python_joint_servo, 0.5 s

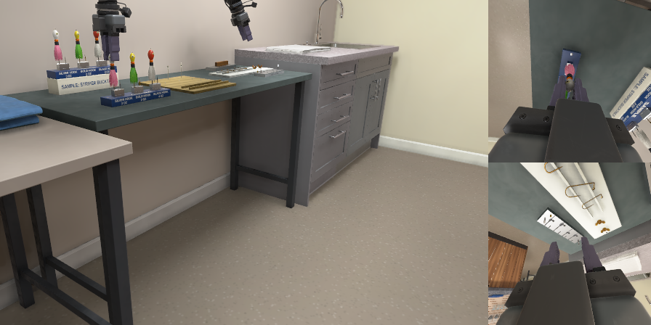R joints 90 67 -127 117 -81 -17 92, 260 -448 1002, -26 -31 -91, 77 -64 0, 45. L joints 18 79 -46 109 -67 -18 -168, 320 458 970, 0 0 -100, 99 -15 0, 18. Torso joints 600. Base. Camera -564 1430 1099, 37 -86 -35, -91 -41 3
right.servo_j([1.571, 1.166, -2.225, 2.036, -1.407, -0.289, 1.600])
right.gripper.move(0.045)
left.servo_j([0.320, 1.387, -0.805, 1.894, -1.163, -0.319, -2.930])
left.gripper.move(0.018)
torso.move(0.600)
base.move(0.000, 0.000, 0.000)

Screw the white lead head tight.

left.servo_j([0.324, 1.388, -0.801, 1.898, -1.172, -0.317, -2.924])
left.gripper.move(0.032)
